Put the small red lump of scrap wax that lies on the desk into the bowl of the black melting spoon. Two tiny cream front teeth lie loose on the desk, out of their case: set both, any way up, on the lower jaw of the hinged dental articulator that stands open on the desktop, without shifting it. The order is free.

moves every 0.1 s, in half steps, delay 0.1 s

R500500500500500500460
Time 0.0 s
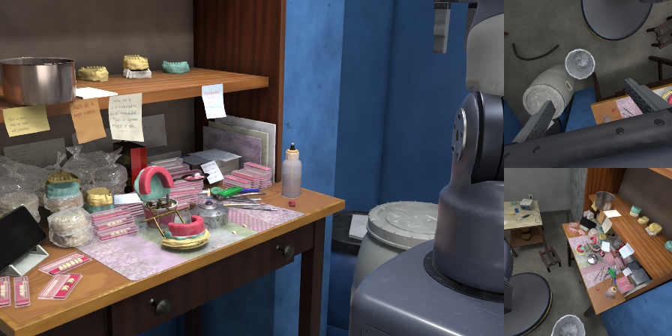C515 R593517513500600500429500430110e578445431

R493508504500502500460
R483518510502504501460
R470536518504506501460
R456554529503510503460
R446566537503514503462
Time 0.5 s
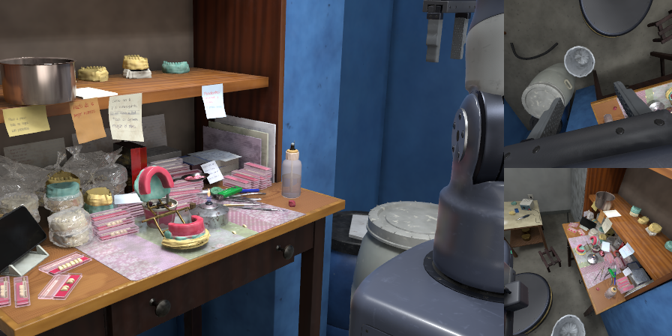C515 R588523516500600502426501433075e577446433

R441570539505516504500
R439572539508516502500
R442572538506514502500
R441574539505514504500
R441572539507516504500
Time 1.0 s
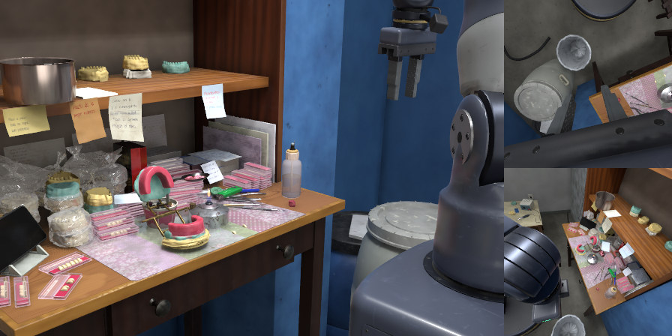C515 R572543527498600506417502444042e575449445

R441570539507516504500
R439572539505514504500
R441570539505514504500
R441570541507516504500
R439572541507516504500
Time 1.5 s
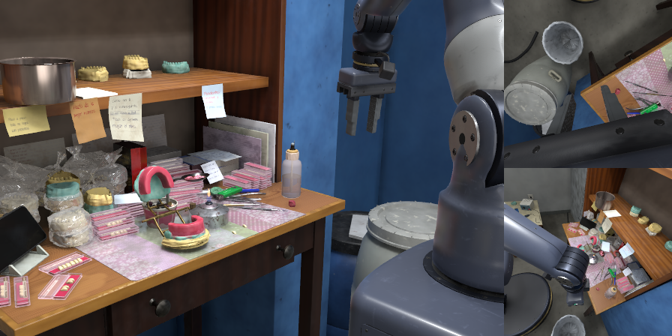C515 R556562538497599511410502457042e568457460

R441572539505514504500
R442574538505514504500
R444572538508514502500
R444574538508516502500
R444574538505516504500
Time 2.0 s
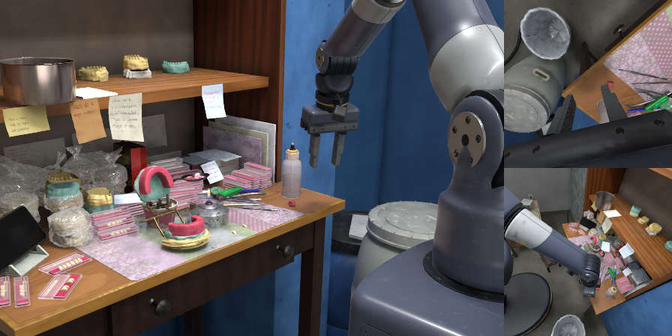C515 R540583550496599517405502470042e559470475

R448570535505514504500
R451566532507512504500
R462554525505510504500
R472538517504508501500
R487518511
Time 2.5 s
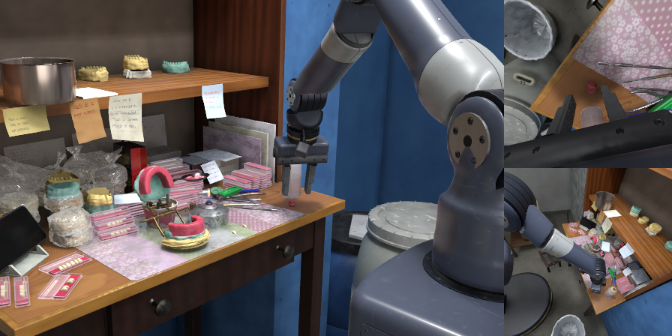C515 R527601558496598521402500482042e550486486

R497504503
R501500498
hold
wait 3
R502496499
hold
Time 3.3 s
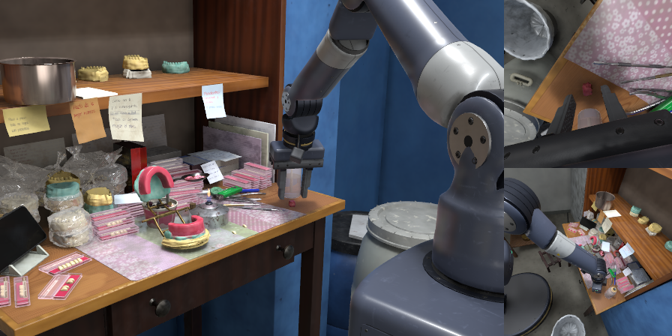C515 R526602559497597522402500482042e549489487

hold
R501498498500500500495
R501500496
R501504496499500502492
R501506498
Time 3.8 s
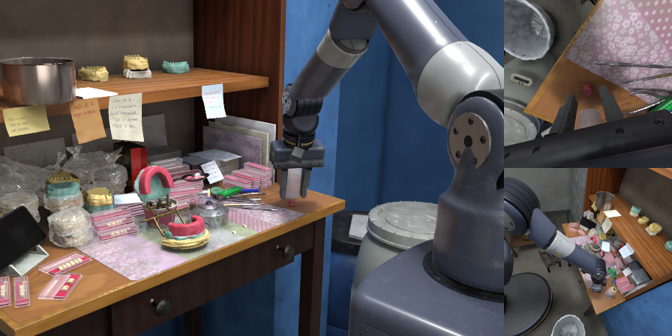C515 R526602559496597522402500482032e549488487

R501508498
R501510498
R501510498
R501510498
R501510498
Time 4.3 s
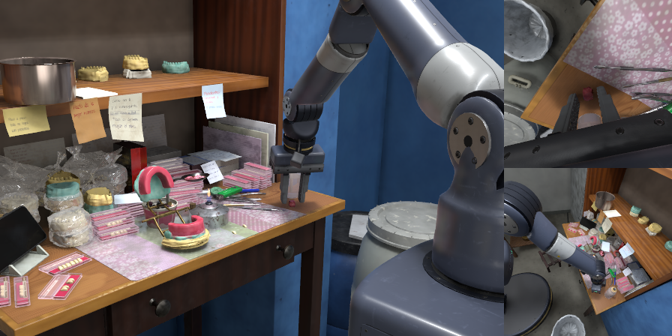C515 R526605559496598522402500482030e548490488

R501510498
R502508501
R502508501
R501498498
hold
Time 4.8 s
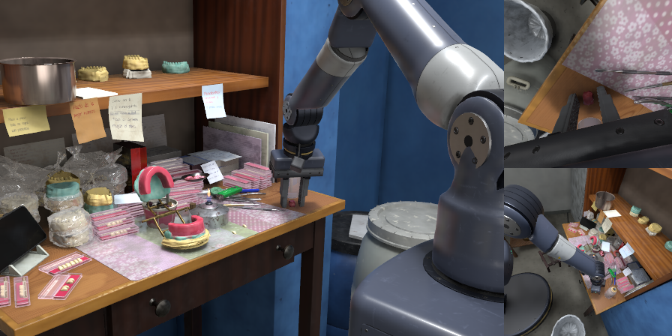C515 R526607559495598522402499482030e548492489

hold
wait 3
R502500501
hold
hold
R502500501502500501482
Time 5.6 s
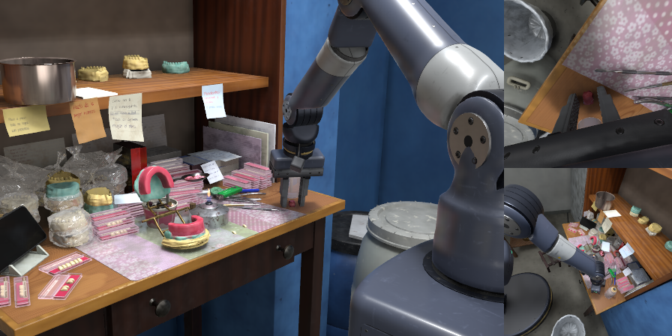C515 R526607559496598522402499482030e548491489

hold
hold
hold
hold
hold
R501500498500500500496
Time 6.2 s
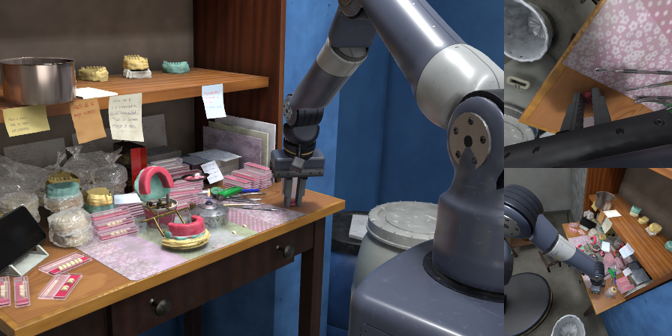C515 R526607559496597522402500482015e548491489

hold
R499500498
R499502498
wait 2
R497486497
R489470495500496500500
R468452487500488500500
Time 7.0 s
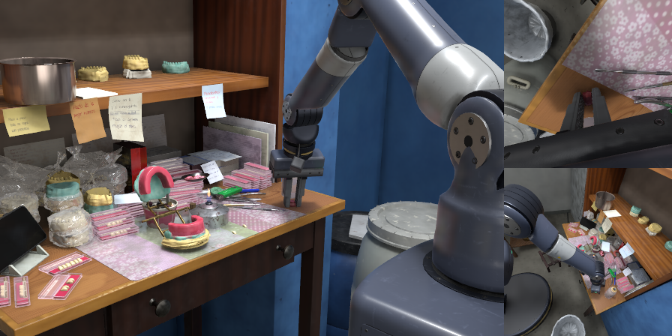C515 R526606559496597522402500482015e548491488

R450446480500482500500
R433446473500480500500
R426450469500478500500
R422452468500476500500
R420452467500476500500
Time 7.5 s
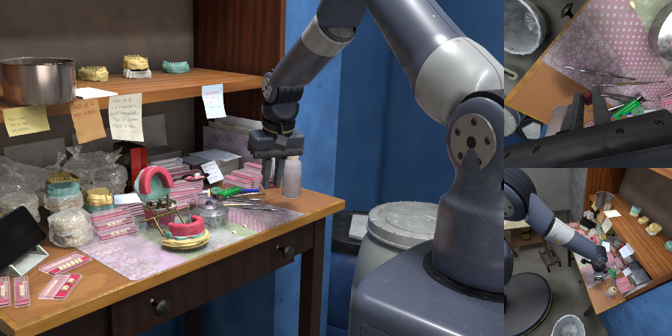C515 R511593553493597521406500467015e543483481

R419454465500478500500
R419454465500478500500
R418458466499478502500
R418460466499476502500
R421468469500478500500
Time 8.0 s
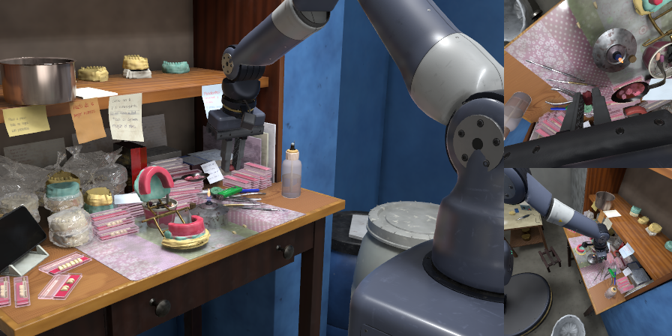C515 R489581545488597519415500448015e535479474

R428478474500482500500
R445492480500486500500
R465502490499490502500
R485504496
R496500499
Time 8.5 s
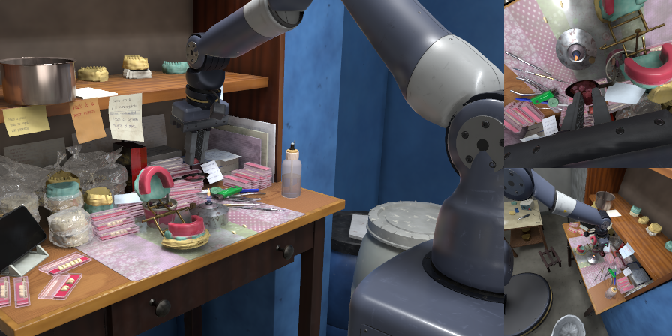C515 R472577539486597517424500435015e528482471

hold
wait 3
R504496501
hold
hold
hold
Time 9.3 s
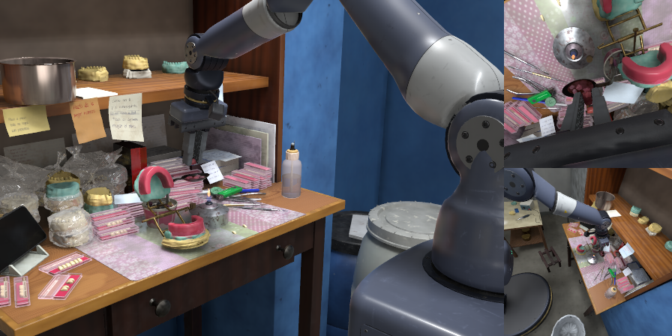C515 R472577539485597517424500435015e528482471

R504510507
R508522515
R507528512
R505524505
R502518501
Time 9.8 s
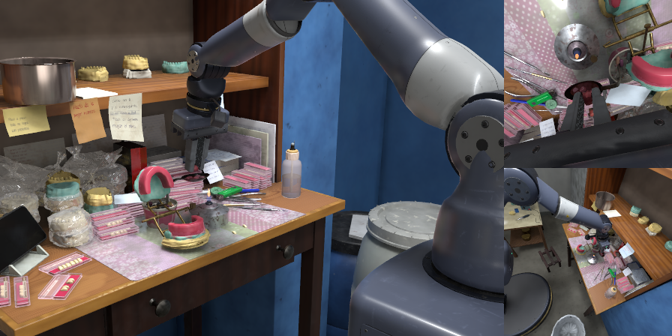C515 R472582542485597517424500435015e527485473

R502514499500500500510
R502506499500500500508
hold
R500498500
hold
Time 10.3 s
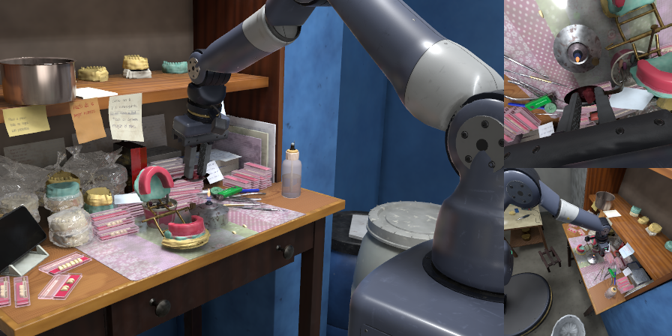C515 R473585542485597517424500435023e527486474

hold
R502498499
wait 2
R504482499
R510466493499500498500
R538466477495500495500
R565480460492500492500
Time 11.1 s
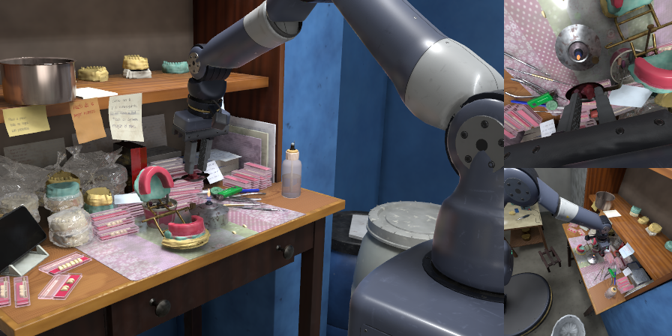C515 R473581541486598517424500435023e527484473

R582504453490500491500
R583530449488500490500
R576556453488500490500
R564570458488500490500
R546580469489500488500
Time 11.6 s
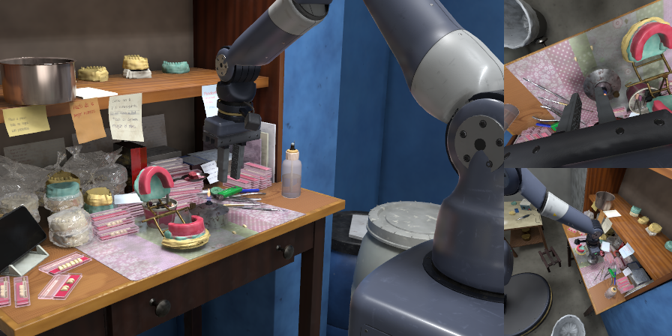C515 R492585529493599508424500435023e534476470

R528580481490500491500
R513562491493500494500
R504540499
R500518500
R500506500500500500500
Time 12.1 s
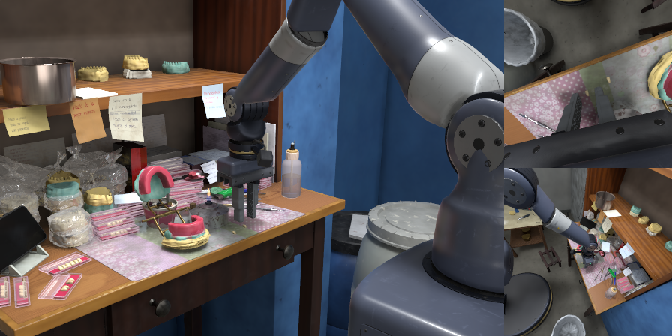C515 R499604525500600500424500435023e532484476

hold
hold
R502498499500500500496
R502500501
R503504503500500500494
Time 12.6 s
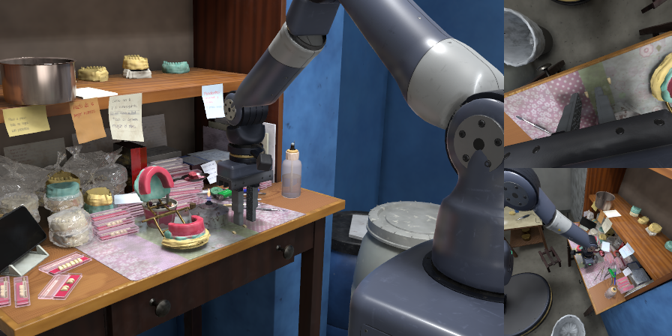C515 R499605525500600500424500435022e531485476

R503508503
R504510501
R502510501
R501510498
R501510498
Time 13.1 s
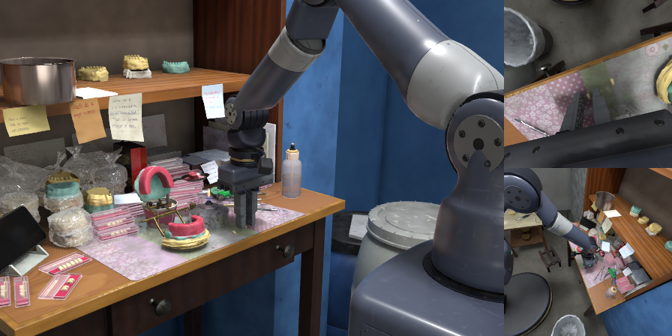C515 R499607526500600500424500435016e531487478

R502498499
hold
hold
hold
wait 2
R501498498500500500496
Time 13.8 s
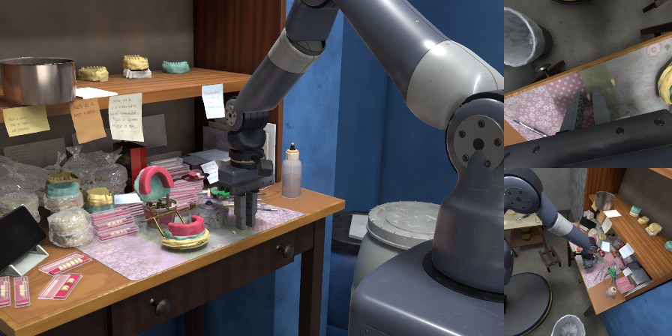C515 R499607526500600500424500435016e531487478

R501500498
hold
hold
R500500500500500500497
hold
R502500501500500500497
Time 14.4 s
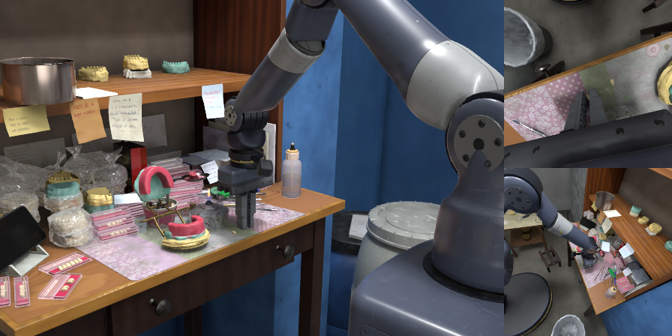C515 R499607526500600500424500435008e531487478

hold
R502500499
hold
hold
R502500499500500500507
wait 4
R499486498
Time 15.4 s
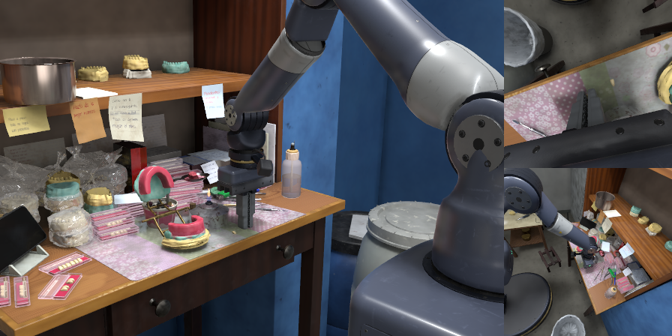C515 R499607526500600500424500435004e531487478

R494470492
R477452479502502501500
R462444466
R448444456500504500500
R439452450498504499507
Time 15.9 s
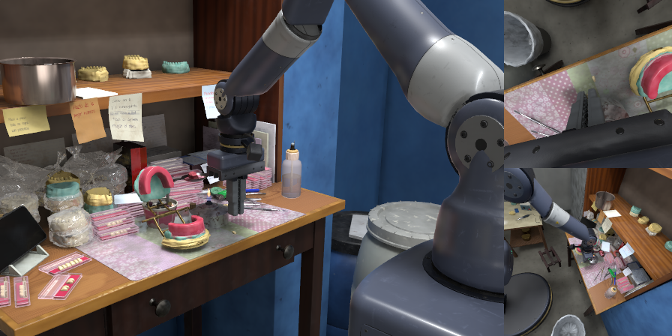C515 R493597521500600501424501436005e530482472

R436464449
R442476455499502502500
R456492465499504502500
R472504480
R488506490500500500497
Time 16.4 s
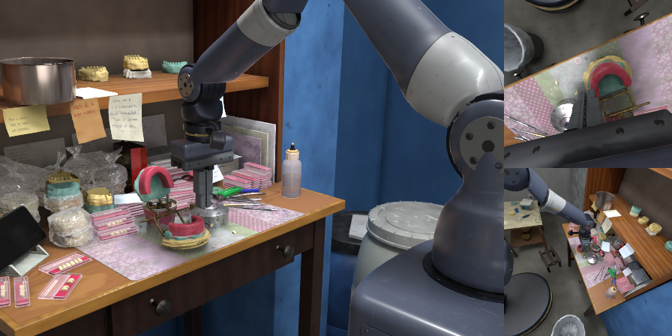C515 R478591510500600500421500438002e524478464

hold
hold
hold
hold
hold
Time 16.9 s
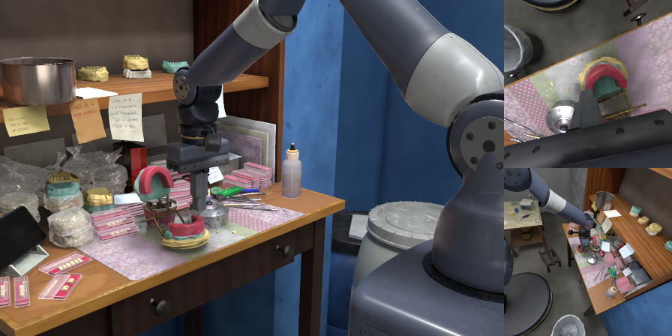C515 R477592509500600500422500438000e523479463

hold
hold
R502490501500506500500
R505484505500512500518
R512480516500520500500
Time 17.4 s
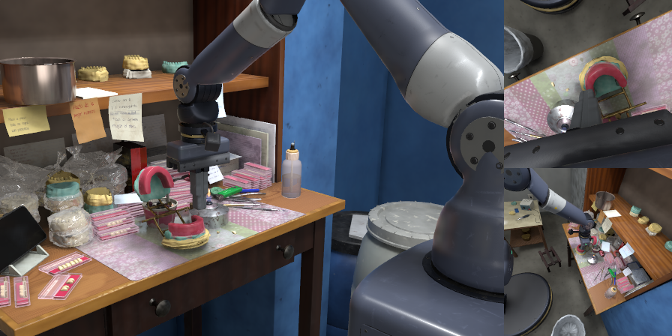C515 R477591509500600500420500440000e523479463

R521482522500526500500
R526490526500532500500
R528504525500534500500
R528520520500534500500
R521530514500534500500
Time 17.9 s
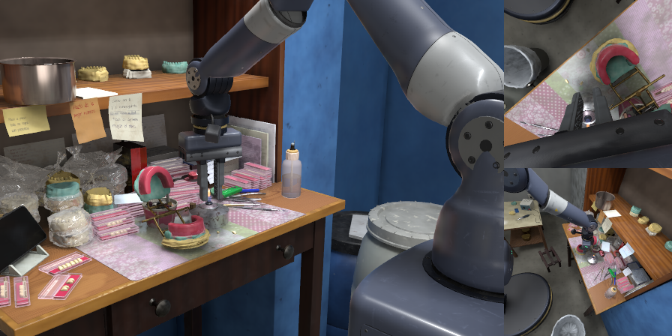C515 R483589515501600500407500464018e526478466

R515536506500532500500
R509534498501528502500
R505526497501522502500
R503516497500514500500
R503506497500508500500
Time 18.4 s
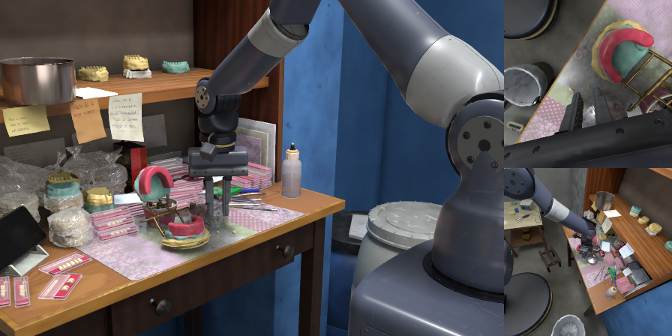C515 R486598517500600500401500489018e526482469

hold
R502498499500500500500
hold
R500500500
R501508498
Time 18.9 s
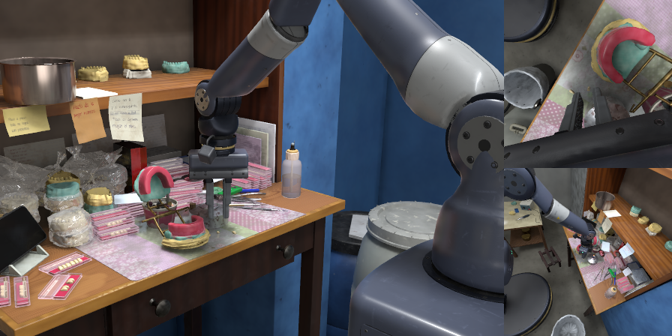C515 R486598516500600500400500491018e526482470

R502518499
R502524499
R502522499
R502518499
R502512499
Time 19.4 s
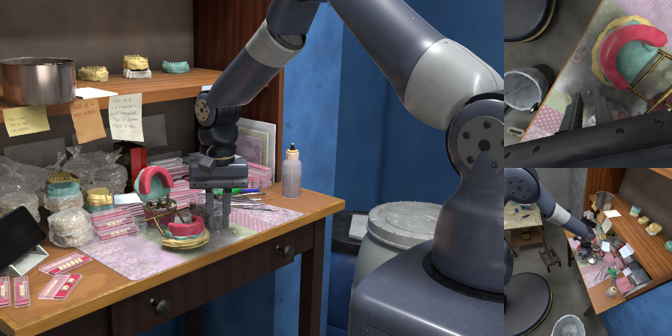C515 R486604516500600500400500491018e525485471

R500506500
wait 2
R502498499
R502498499500500500497
R502502499
R502506499
